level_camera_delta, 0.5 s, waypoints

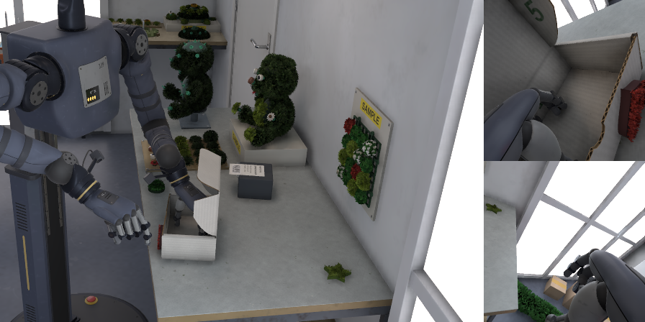R -189 817 1202, 27 96 -1, 91 -26 -34, 42, tips 15 8 124, 15 86 125, 7 43 75, -10 40 66, -21 39 60. L -77 1022 1578, 0 100 -1, -82 0 58, 81, tips 15 3 124, 24 -95 125, 7 -92 124, -10 -40 66, -22 -39 59. Base. Camera 1038, 3 45 89, 100 -7 0

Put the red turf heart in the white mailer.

R502502499501500499501t500500500i500500500m500500500r500500500l500500500 L557509516502499502503t500499500i500500500m498491502r500501499l500500499 B500500500
